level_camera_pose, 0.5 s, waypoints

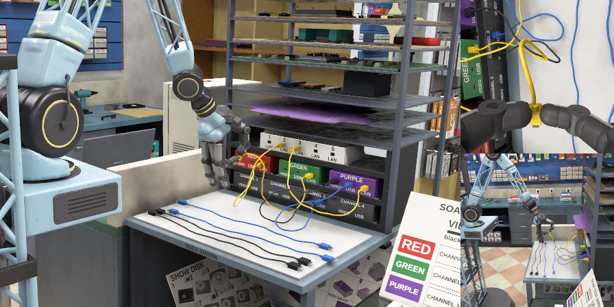R 35 365 1524, 51 80 32, -58 59 -56, 7, tips 0 -18 158, 30 95 176, 0 13 160, -30 95 176. Base. Camera 579, 1 23 97, 100 -3 0
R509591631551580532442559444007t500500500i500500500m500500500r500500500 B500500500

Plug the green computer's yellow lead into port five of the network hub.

R546582636588543521462590478000t500516490m500475482
